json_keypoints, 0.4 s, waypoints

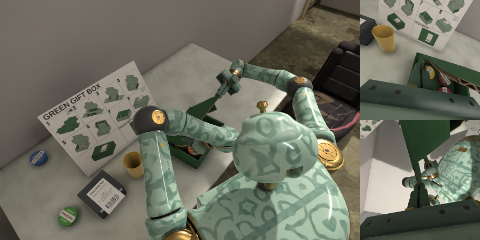R 480 -190 1171, -47 88 1, -69 -36 -62, 2. L 408 17 1083, 69 38 -61, 51 -86 5, 3. Base. Camera -21 263 1835, 55 -29 -79, -48 -88 -1
{"right": {"points": [536.5, -295.9, 1169.9, 487.9, -185.9, 1178.0, 472.4, -194.0, 1164.1]}, "left": {"points": [324.8, -28.3, 1156.5, 413.9, 7.8, 1083.8, 402.3, 27.2, 1082.7]}, "base": [0.0, 0.0, 0.000]}

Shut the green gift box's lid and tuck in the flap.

{"right": {"points": [536.6, -296.8, 1169.5, 487.0, -187.3, 1176.6, 473.0, -194.7, 1164.2]}, "left": {"points": [325.8, -27.9, 1156.9, 422.6, -5.9, 1084.2, 394.7, 40.6, 1081.4]}}
